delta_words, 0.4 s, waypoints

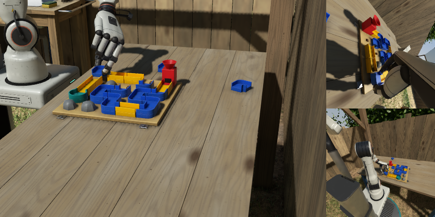R -225 484 1423, -39 89 -22, 49 0 -87, 28, tips 21 33 176, 21 100 178, 9 64 89, -14 61 79, -31 60 72. Base. Camera 545, 0 42 91, 100 1 0

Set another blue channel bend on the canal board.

R right 1 down 19 near 2 tipaway 0 close 15t501511498i501488498m500500501r500500500l501500500 B500500500
